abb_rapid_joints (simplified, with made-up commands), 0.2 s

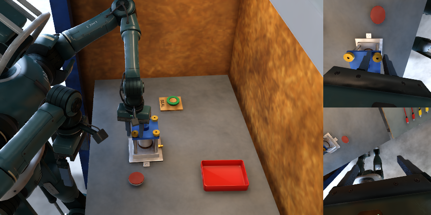R joints 132 53 -96 126 -53 98 -106, 299 -186 366, 0 0 -100, 0 -100 0, 110. L joints 116 41 -128 124 -84 63 167, 362 166 140, 0 0 -100, -100 -4 0, 34. Torso joints 452. Base. Camera 610 -768 1105, -12 74 -66, 98 17 2
T_ROB_R: MoveAbsJ [132.0,53.3,-95.7,125.6,-53.2,98.0,-106.2], v10, fine, tool0;
T_ROB_R: g_MoveTo 110.0;
T_ROB_L: MoveAbsJ [116.0,41.1,-128.0,124.2,-84.1,62.7,167.3], v10, fine, tool0;
T_ROB_L: g_MoveTo 34.0;
Set_torso [451.6];
Set_base [0.0,0.0,0.0];

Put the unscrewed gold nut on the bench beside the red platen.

T_ROB_L: MoveAbsJ [115.0,41.6,-126.8,124.1,-84.5,63.6,149.3], v30, fine, tool0;
